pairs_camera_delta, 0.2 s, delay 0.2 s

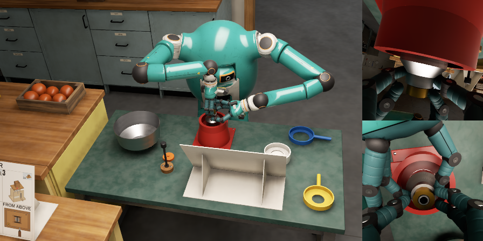R 148 -49 2001, 9 79 60, -32 60 -74, 37, tips 0 -28 146, 12 26 146, -12 26 146. L 156 -26 2010, -90 27 34, -3 74 -68, 62, tips 0 24 145, 12 -30 147, -12 -79 144. Base. Camera 2101, -9 -79 -60

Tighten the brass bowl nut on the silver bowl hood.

R: position x=-1 y=+0 z=+0 rotation rx=-4.5 ry=-37.7 rz=-28.8 grip=+2 thumb thumb_x=+0 thumb_y=-1 thumb_z=+0 index index_x=+0 index_y=+0 index_z=+0 | L: position x=+2 y=+5 z=+4 rotation rx=+0.0 ry=+0.4 rz=-0.5 grip=-15 thumb thumb_x=+0 thumb_y=-5 thumb_z=-1 index index_x=+0 index_y=+11 index_z=-2 middle middle_x=+0 middle_y=+0 middle_z=+0 | base forward=+0 left=+0 turn_left=+0.0
